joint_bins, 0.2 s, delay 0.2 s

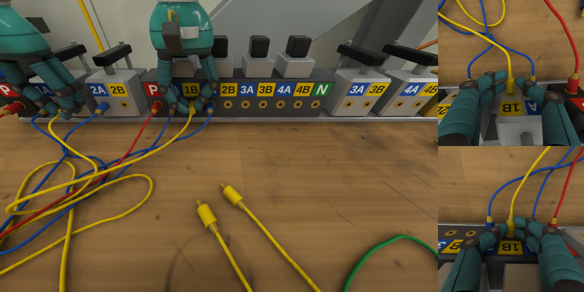R joints 91 20 -75 73 85 -86 -23, 469 54 55, -1 0 -100, -9 100 0, 7, tips 0 -12 144, 12 12 146, -12 11 146. L joints 80 72 -81 101 92 -75 -50, 458 301 52, -1 0 -100, 10 99 0, 14, tips 0 16 145, 12 -15 147, -12 -15 147. Torso joints 482. Base. Head 0 43. Camera 191 0 203, 73 0 -68, 0 -100 0

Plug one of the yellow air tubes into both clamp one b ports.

128 128 128 128 128 128 128 0 128 128 128 128 128 128 128 128 128 128 128 128 128 128 128 128 0 128 125 126 128 129 127 128 130 126 128 128 128 128 128 128
